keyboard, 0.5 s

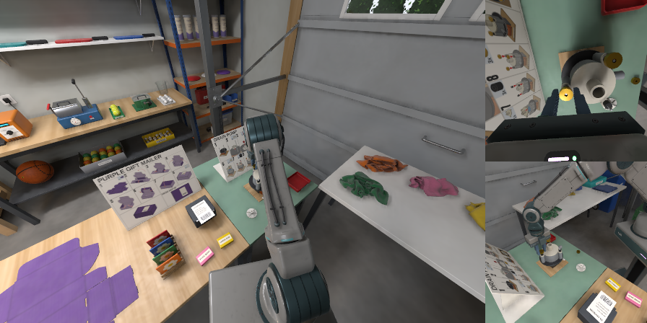R 73 663 683, -1 100 1, 58 1 -82, 28. Base. Camera 821, 0 68 73, 100 0 0

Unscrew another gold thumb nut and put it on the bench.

> q20 x28
